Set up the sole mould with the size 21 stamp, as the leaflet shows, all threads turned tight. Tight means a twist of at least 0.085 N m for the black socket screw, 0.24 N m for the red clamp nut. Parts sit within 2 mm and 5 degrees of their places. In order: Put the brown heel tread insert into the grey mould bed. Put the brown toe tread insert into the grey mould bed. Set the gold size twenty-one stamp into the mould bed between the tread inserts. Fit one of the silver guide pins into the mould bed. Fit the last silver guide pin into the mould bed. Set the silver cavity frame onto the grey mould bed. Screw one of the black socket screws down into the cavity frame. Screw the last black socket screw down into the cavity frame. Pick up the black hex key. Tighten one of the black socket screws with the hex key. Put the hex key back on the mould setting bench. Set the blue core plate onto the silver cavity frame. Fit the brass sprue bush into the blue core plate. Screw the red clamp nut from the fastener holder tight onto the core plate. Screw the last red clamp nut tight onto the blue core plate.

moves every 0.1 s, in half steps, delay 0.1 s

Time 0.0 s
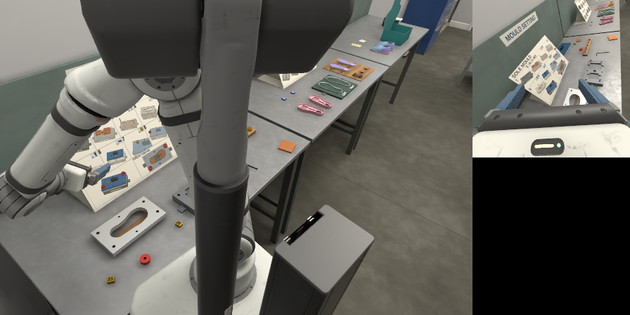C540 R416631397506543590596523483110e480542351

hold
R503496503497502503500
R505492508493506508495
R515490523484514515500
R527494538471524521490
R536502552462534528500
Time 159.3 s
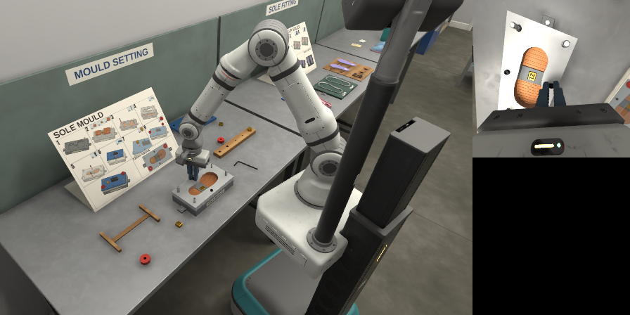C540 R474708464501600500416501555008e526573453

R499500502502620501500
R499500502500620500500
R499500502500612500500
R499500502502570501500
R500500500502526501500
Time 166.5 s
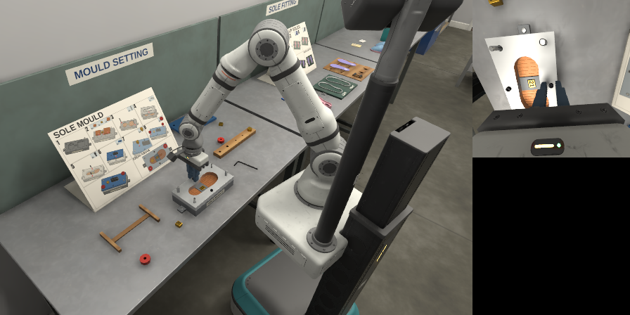C540 R474708464500600500422500562017e527573453

R509472505499490497500
R526464516500474496500
R547466528497458490500
R567476538494444483500
R573486544489434477500
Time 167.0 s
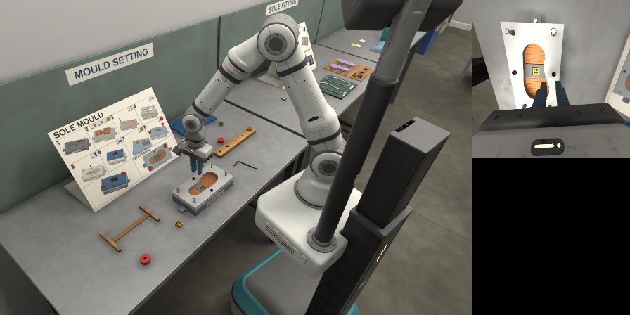C540 R481700468505600499410505543017e534568455

R577492546486432475500
R580498544480434473500
R580502544476434474500
R578504544469436476500
R578506544464440476500
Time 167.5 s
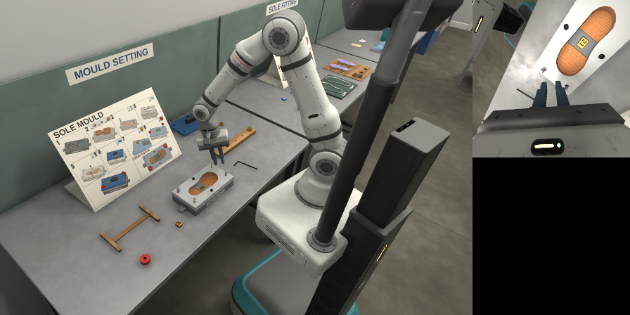C540 R502699480530595493406528481017e536569463

R578510542460442476500
R576512541455446479500
R575516540449450483500
R573522540445454486500
R567528533447462487500
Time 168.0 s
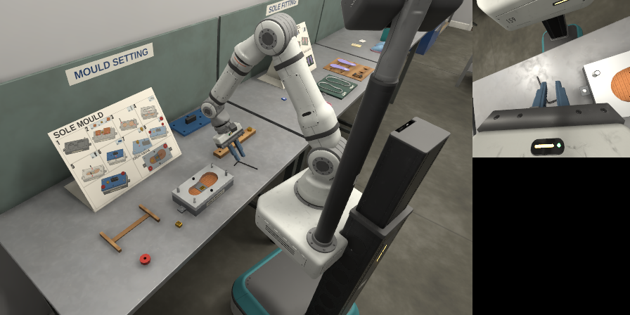C540 R524703492555579474437519425017e531578479

R552534526453472489500
R536534518465482491500
R520528510481490495500
R508518503492496497500
hold
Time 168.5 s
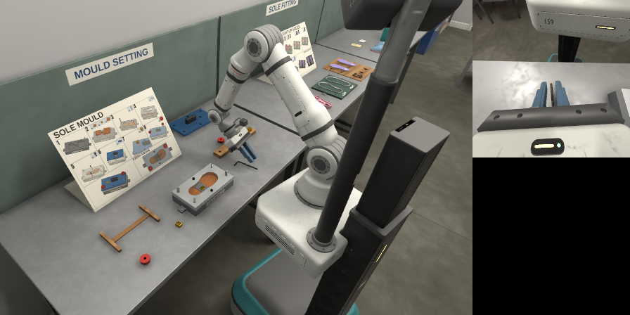C540 R533710496565566463450500413017e526589491

R502502501
R502500501500500500500
R500500500
hold
hold
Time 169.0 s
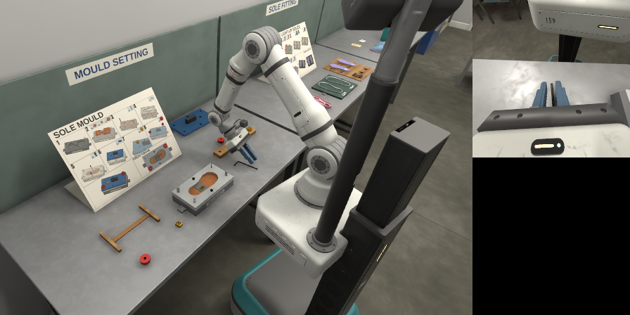C540 R533711496565566463450500413017e526589491

hold
R500508500
R497516501500498500500
R497526503
R497532501
R497528501
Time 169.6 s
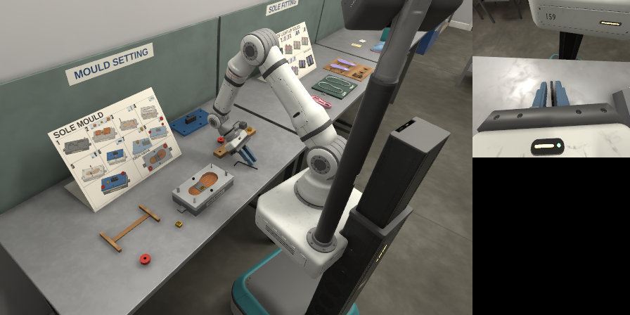C540 R533715496566566463451500413017e523593493

R498518499
R500508500
hold
R501504498500500500483
hold
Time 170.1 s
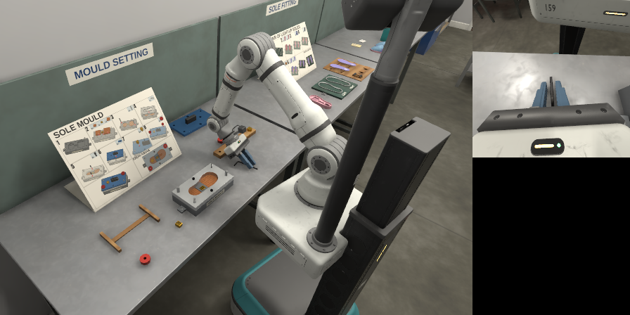C540 R532718497566565463451500413016e522595494

hold
hold
hold
R501504498
hold
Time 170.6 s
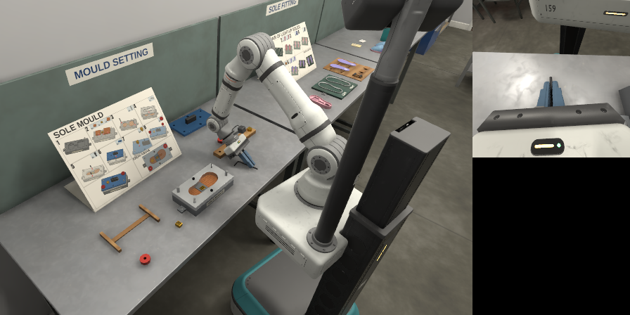C540 R532718497566565463451501413005e522595494

hold
R501490498
R499476497499500504500
R490458492494500515500
R478448485490498528500
R458446476481492546500
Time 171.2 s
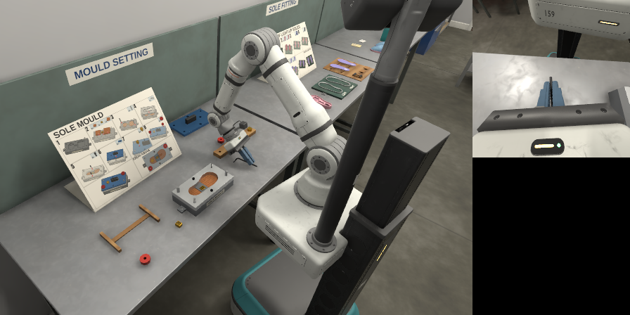C540 R530711495559571461452492413005e528587490

R442452466471488562500
R433458462468484569500
R429464461472480571500
R427470460477476573500
R425472460481474574500
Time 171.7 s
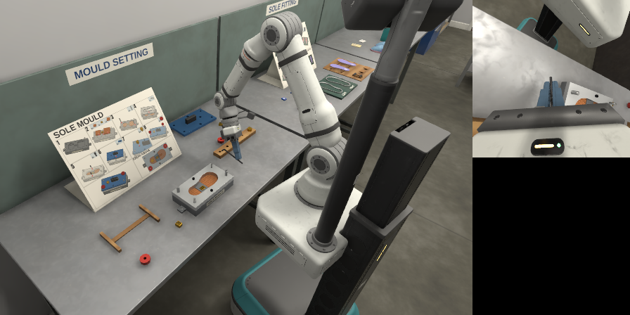C540 R513700485519583448486450414005e540574481

R425474460487472574500
R424478459496470575500
R422482458502466575500
R422484458507466573500
R419490459515464569500
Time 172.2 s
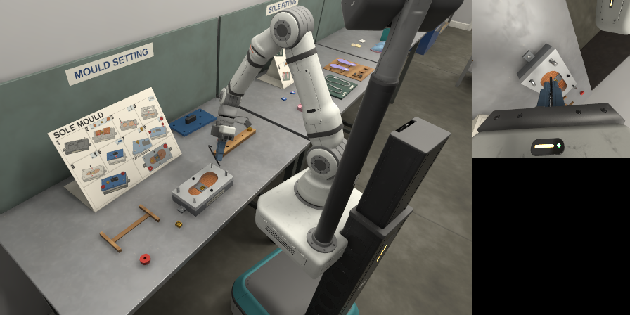C540 R492695474479581445544458421005e543569475

R422496458520464567500
R429508461523466558500
R440520467524472545500
R460526476516480527500
R480526486507490511500
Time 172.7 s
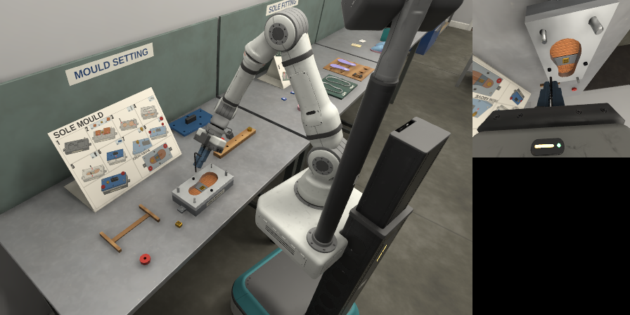C540 R476697465458576450576499435005e537571471

R493516495
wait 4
R500500500
hold
hold
hold
R504506500
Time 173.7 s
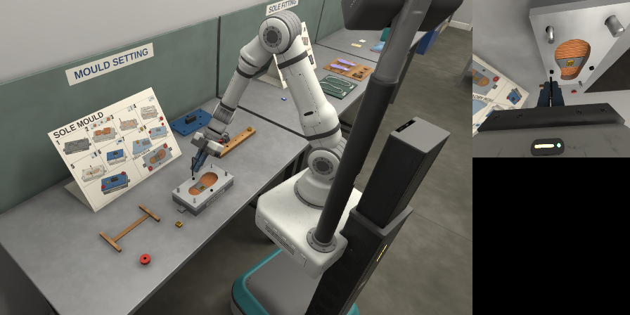C540 R475700465458576450576500436005e535572472

R506510500
R504512500
R503510499
R500508500
R500508500
